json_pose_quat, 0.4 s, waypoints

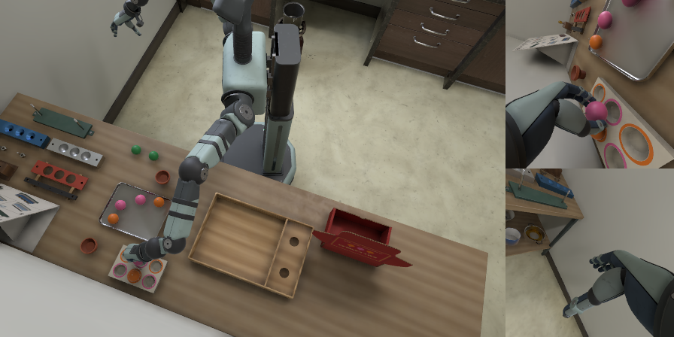R 538 -221 199, 0 0 -100, 100 1 0, 81, tips 13 -10 103, 18 89 104, 3 90 105, -11 90 102. L 427 683 59, 10 27 -96, -94 34 0, 33, tips 12 -16 104, 20 -62 105, 5 -62 105, -8 -36 47. Base. Camera 46 899 1354, -2 -40 -92, -100 1 2
{"right": {"position": [0.538, -0.221, 0.199], "rotation": [0.000, -0.704, -0.710, -0.001], "gripper": 0.081, "thumb": [0.013, -0.010, 0.103], "index": [0.018, 0.089, 0.104], "middle": [0.003, 0.090, 0.105], "ring": [-0.011, 0.090, 0.102]}, "left": {"position": [0.427, 0.683, 0.059], "rotation": [0.119, -0.569, 0.809, 0.085], "gripper": 0.033, "thumb": [0.012, -0.016, 0.104], "index": [0.020, -0.062, 0.105], "middle": [0.005, -0.062, 0.105], "ring": [-0.008, -0.036, 0.047]}, "base": [0.000, 0.000, 0.000]}

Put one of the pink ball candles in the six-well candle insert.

{"right": {"rotation": [0.001, -0.704, -0.710, -0.002]}, "left": {"position": [0.426, 0.683, 0.027], "gripper": 0.018, "thumb": [0.013, -0.027, 0.102], "index": [0.019, -0.057, 0.105], "middle": [0.005, -0.057, 0.104], "ring": [-0.008, -0.035, 0.047]}}
